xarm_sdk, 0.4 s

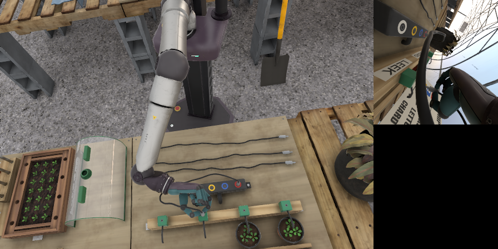R 742 256 162, 72 66 -21, -67 74 1, 0, tips 18 35 106, 19 56 108, 6 45 63, -11 43 55, -22 42 51. Base. Camera 845 322 958, -44 -22 -87, -26 96 -11
arm.set_servo_cartesian([741.6, 256.5, 161.8, 176.6, 77.7, -141.0])
arm.set_gripper_position(4)
arm.move_thumb(17.7, 35.2, 106.4)
arm.move_index(18.7, 56.0, 107.8)
arm.move_middle(6.4, 45.4, 62.7)
arm.move_ring(-10.6, 43.2, 55.3)
arm.move_little(-21.9, 41.5, 50.7)
base.move(0.0, 0.0, 0.0)

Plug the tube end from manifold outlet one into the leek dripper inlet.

arm.set_servo_cartesian([741.9, 256.9, 148.8, 179.0, 78.1, -138.2])
arm.set_gripper_position(0)
arm.move_thumb(17.7, 42.2, 103.4)
arm.move_index(20.7, 47.0, 101.8)
arm.move_middle(6.3, 45.4, 61.9)
arm.move_ring(-10.8, 43.4, 54.9)
arm.move_little(-21.9, 42.5, 50.7)
base.move(-0.1, 0.2, 0.0)
